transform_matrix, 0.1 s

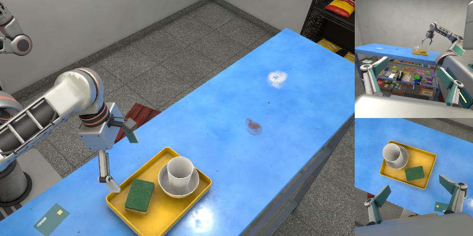R 230 -693 170, 17 -28 -95, -84 -55 1, 144. L 326 96 236, 12 -99 -7, -99 -11 -10, 144. Camera -57 -1118 933, 49 44 -75, 71 -70 5
right matrix: 0.517 -0.838 0.173 0.230 -0.792 -0.546 -0.275 -0.693 0.325 0.005 -0.946 0.170; gripper: 0.144
left matrix: -0.088 -0.989 0.116 0.326 -0.080 -0.109 -0.991 0.096 0.993 -0.096 -0.069 0.236; gripper: 0.144

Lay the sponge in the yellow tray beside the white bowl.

done
